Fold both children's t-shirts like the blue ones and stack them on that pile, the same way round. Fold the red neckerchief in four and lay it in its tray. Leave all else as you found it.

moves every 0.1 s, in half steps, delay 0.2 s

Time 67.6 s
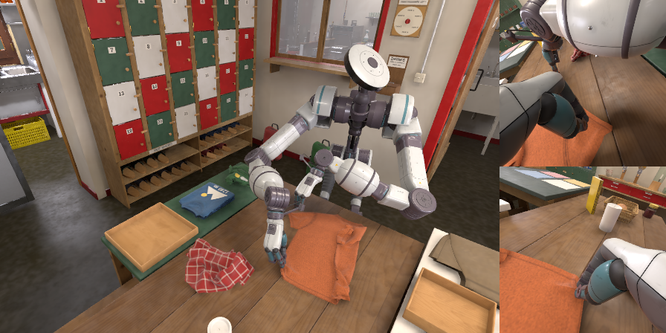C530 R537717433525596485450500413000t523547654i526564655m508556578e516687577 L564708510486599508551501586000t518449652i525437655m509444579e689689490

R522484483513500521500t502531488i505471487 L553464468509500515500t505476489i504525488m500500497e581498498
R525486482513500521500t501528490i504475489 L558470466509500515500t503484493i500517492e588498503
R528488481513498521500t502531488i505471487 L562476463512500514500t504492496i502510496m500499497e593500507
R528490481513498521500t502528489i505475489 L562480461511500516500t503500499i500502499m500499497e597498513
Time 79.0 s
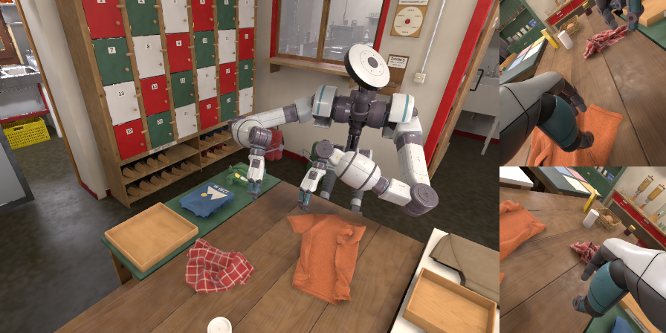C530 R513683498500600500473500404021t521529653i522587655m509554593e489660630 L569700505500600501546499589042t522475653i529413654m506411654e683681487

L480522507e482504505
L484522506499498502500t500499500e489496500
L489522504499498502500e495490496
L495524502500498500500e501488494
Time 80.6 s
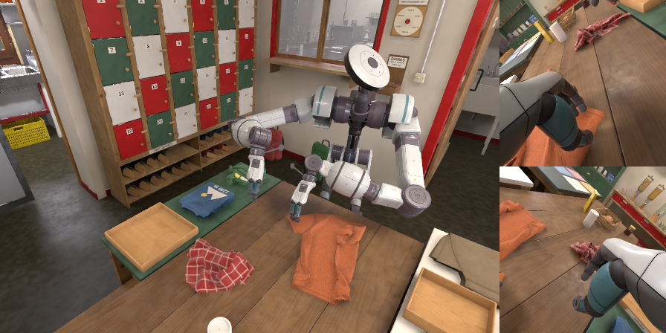C530 R513683498500600500473499404021t521529653i522587655m509554593e489660630 L562719507500600500543500590040t521472653i529412654m506412654e679684489

L500512500
L500514500
L500512500
L500508500
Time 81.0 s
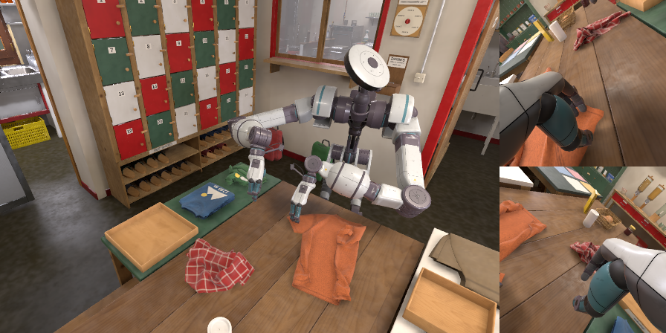C530 R513683498500600500473500404021t521529653i522587655m509554593e489660630 L562720507501600500543499590040t521472653i529412654m506412654e680685489

L500506500
L500508500
L500508500
hold
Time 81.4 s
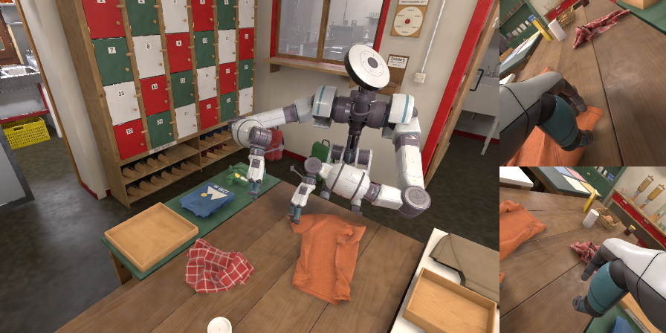C530 R513683498500600500473500404021t521529653i522587655m509554593e489660630 L562722507500600500543500590040t521472653i529412654m506412654e680686490

hold
hold
Li501499501m500499501
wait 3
Lt500498500i500502500m500502500
Lt500495500i500506500m500505500
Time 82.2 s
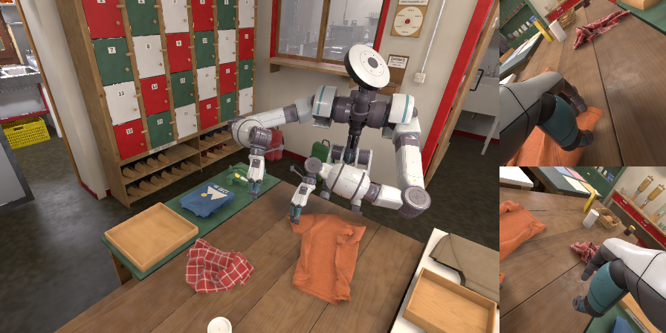C530 R513683498500600500473499404021t521529653i522587655m509554593e489660630 L562722507500600500543501590040t521472653i530413655m506412655e680686490

Lm500505500
Lt500496500i500506500m500505500
Lt500496500i500506500m500505500
Lt500496500i500506500m500505500
Lt500496500i500506499m500504500
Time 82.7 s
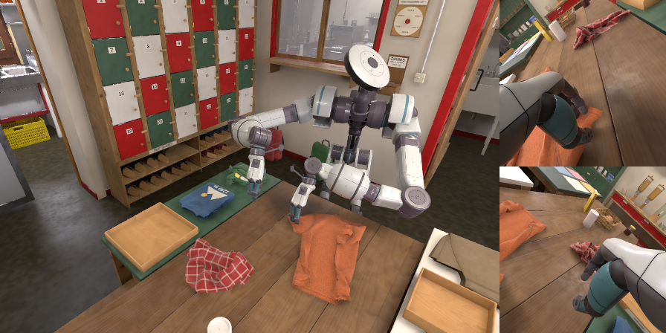C530 R513683498500600500473499404021t521529653i522587655m509554593e489660630 L562722507500600500543500590031t521468653i530417655m506417654e680686490

L502508501t500496500i500507499m500504500
Lt500496500i500506500m500504500
Lt500495500m500504500
Lt500495500i500504500m500504501
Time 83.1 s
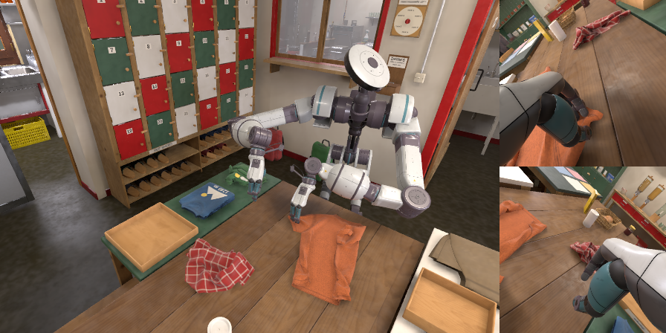C530 R513683498500600500473499404021t521529653i522587655m509554593e489660630 L562722507500600500543500590020t522464653i530425654m506423654e680686490

Lt500495500i500506500m500504501
Lt500495500i500506500m500504500
Lt500494500i500506500m500505500
L502506501t500494500i500507499m500505500
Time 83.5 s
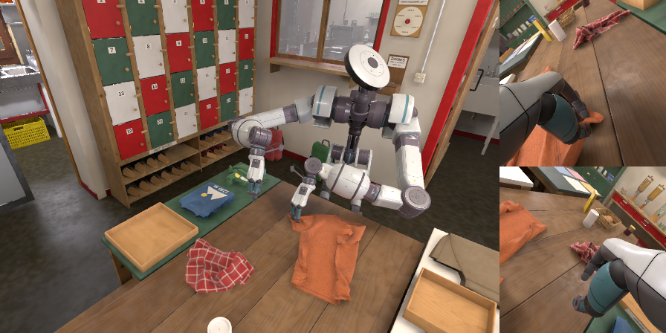C530 R513683498500600500473499404021t521529653i522587655m509554593e489660630 L562722507500600500543500590010t522459653i530430655m506428654e680686490

Lt500494500
Lt500493499i500505499m500505500
Lt500497499i500503499m500505500
Lm500506500
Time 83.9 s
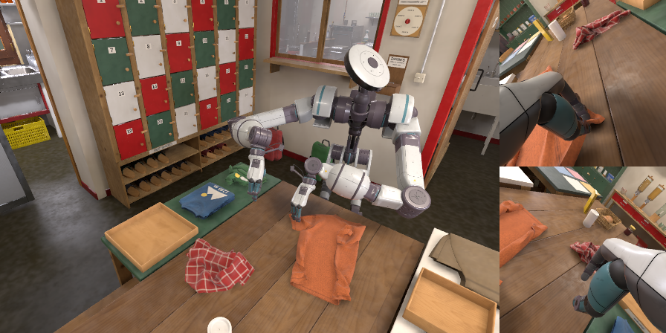C530 R513683498500600500473499404021t521529653i522587655m509554593e489660630 L562722507500600500543500590001t522455654i530435655m506433655e680686490

Lt500488496i499508497m500502498
Lt502474491i499515494m501505496
Lt504461484i498522490m501508494
Lt505459482i498524488m501510494
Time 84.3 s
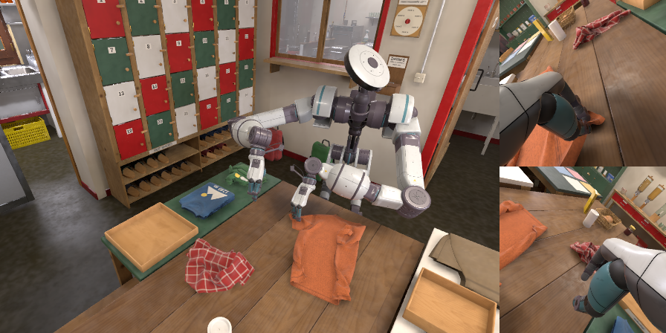C530 R513683498500600500473499404021t521529653i522587655m509554593e489660630 L562722507500600500543500590000t522457654i530438655m506437655e680686490

L500506500
Li497524488
hold
hold
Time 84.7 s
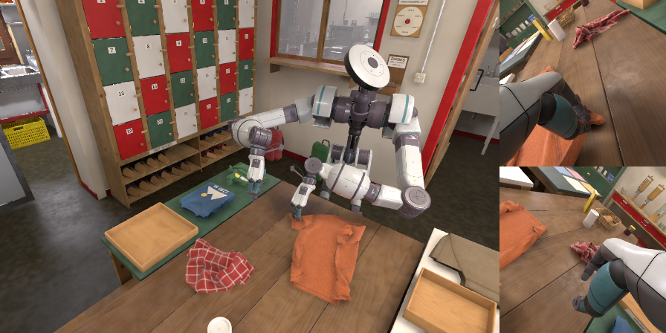C530 R513683498500600500473499404021t521529653i522587655m509554593e489660630 L562722507500600500543499590000t521454654i531437655m506438653e680686490

L500508500
hold
L500506500
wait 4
L500508500
hold
hold
L501506498
hold
hold
L500508500
hold
hold
L501502498500500500500
L501494498501500503500
L503480497504500506500
L508464497507500509500
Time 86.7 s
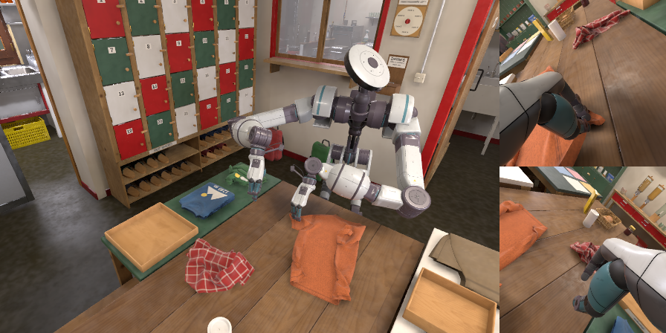C530 R513683498500600500473499404021t521529653i522587655m509554593e489660630 L562722507500600500543500590000t521453654i531437655m506438653e681686490

L514452493508502512500e533490490
L519448491509502515500e542488488
L526448485509502515500e551490487
L531450483509502515500e556494491
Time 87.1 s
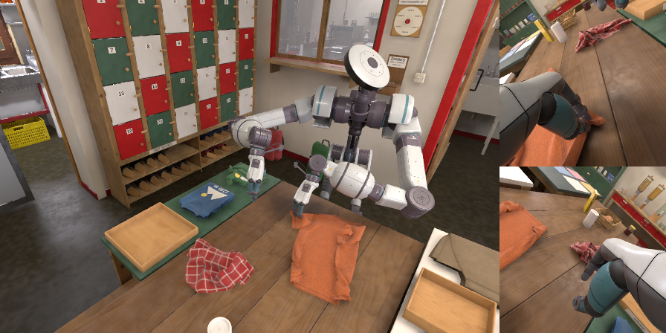C530 R513683498500600499473499404021t521529653i522587655m509554593e489660630 L563716506494600504544499590000t521453654i531437655m506438653e685686489

L537452481509502515500e562494492
L542456479509502515500e568496494
L547462477509502515500e575498497
L549466473509500515500e581496500
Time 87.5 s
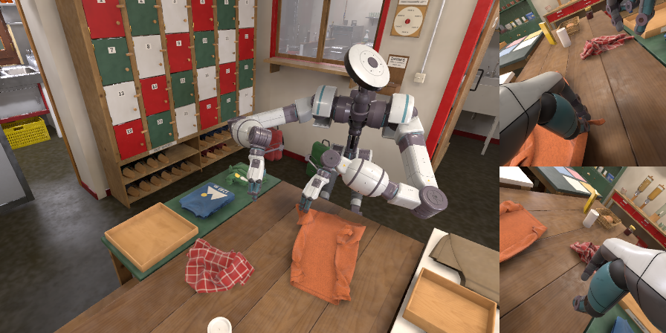C530 R513683498500600499473499404021t521529653i522587655m509554593e489660630 L569705503483598510545498589000t521453654i531437655m506438653e696684487

L553472473509500515500
L554476471509502515500
L557482470509502515500
L559486469509502515500
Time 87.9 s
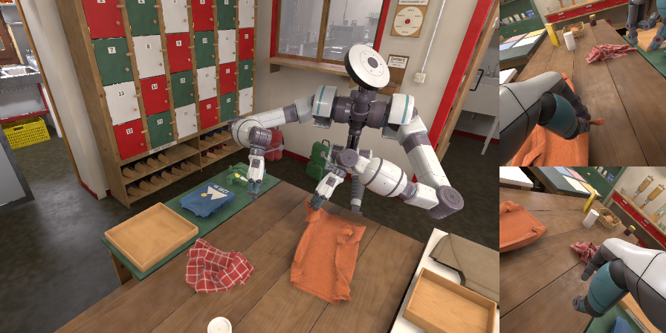C530 R513683498500600499473499404021t521529653i522587655m509554593e489660630 L579697498473595516546498589000t521453654i531437655m506438653e713683487

L558494471509502515500e599496523
L559500469508502517500e598494529
L558508471508500517500e599496534
L557514470509500515500
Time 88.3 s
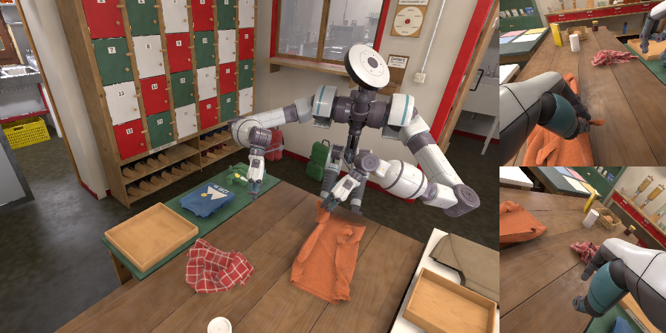C530 R513683498500600499473499404021t521529653i522587655m509554593e489660630 L591694492463590522548498588000t521453654i531437655m506438653e733683491

L553520473509502515500
L551524472508502517500
L548530475508500517500
L544536478509500515500
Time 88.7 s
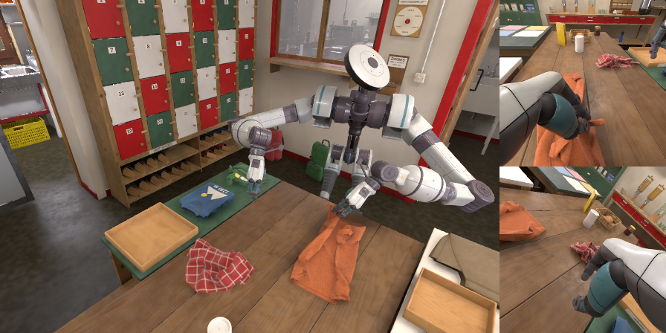C530 R513683498500600499473499404021t521529653i522587655m509554593e489660630 L602696486454584528549498587000t521453654i531437655m506438653e752682498

L538542482509502515500
L532546481508502517500
L528550486508500517500
L523550488508500517500e535500530
